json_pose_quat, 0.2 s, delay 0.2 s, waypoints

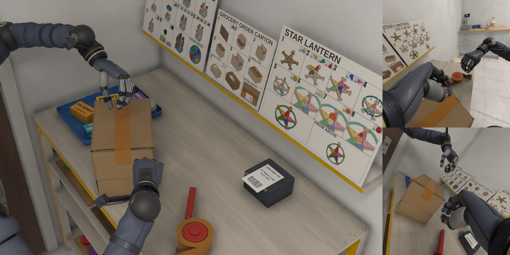R 470 -158 1058, 23 51 -83, 38 74 56, 4, tips 16 38 123, 21 57 124, 4 58 125, -13 60 121, -28 62 109. L 484 47 1170, -25 -49 -84, -71 68 -19, 10, tips 15 -34 124, 21 -59 126, 4 -59 126, -12 -60 121, -28 -61 109. Base. Camera 123 -1054 1993, 38 68 -62, 88 -48 0
{"right": {"position": [0.470, -0.158, 1.058], "rotation": [0.054, 0.221, 0.931, 0.286], "gripper": 0.004, "thumb": [0.016, 0.038, 0.123], "index": [0.021, 0.057, 0.124], "middle": [0.004, 0.058, 0.125], "ring": [-0.013, 0.060, 0.121], "little": [-0.028, 0.062, 0.109]}, "left": {"position": [0.484, 0.047, 1.170], "rotation": [0.214, 0.354, -0.891, 0.189], "gripper": 0.010, "thumb": [0.015, -0.034, 0.124], "index": [0.021, -0.059, 0.126], "middle": [0.004, -0.059, 0.126], "ring": [-0.012, -0.060, 0.121], "little": [-0.028, -0.061, 0.109]}, "base": [0.000, 0.000, 0.000]}

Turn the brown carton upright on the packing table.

{"right": {"position": [0.442, -0.107, 1.059], "rotation": [0.061, 0.234, 0.925, 0.293], "gripper": 0.006, "thumb": [0.015, 0.034, 0.125], "index": [0.021, 0.060, 0.125], "middle": [0.004, 0.060, 0.126]}, "left": {"position": [0.526, 0.149, 1.176], "rotation": [0.164, 0.300, -0.907, 0.244]}, "base": [0.001, 0.000, 0.000]}
